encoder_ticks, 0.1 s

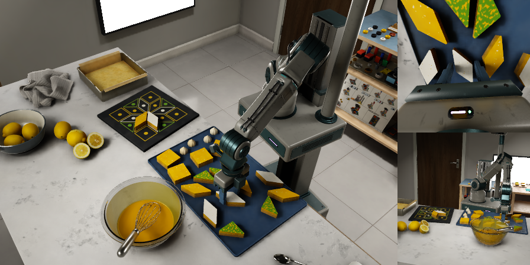R joints -64 43 -42 94 33 56 88, 504 323 28, 1 0 -100, -97 -23 -1, 51. Torso joints 510. Base. Camera 975 954 1004, -36 -65 -67, -87 49 1
1315,2535,1574,3115,2422,2681,3051,51,510,0,0,2048

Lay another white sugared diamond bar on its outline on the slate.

1314,2535,1574,3117,2421,2680,3051,35,510,0,0,2048
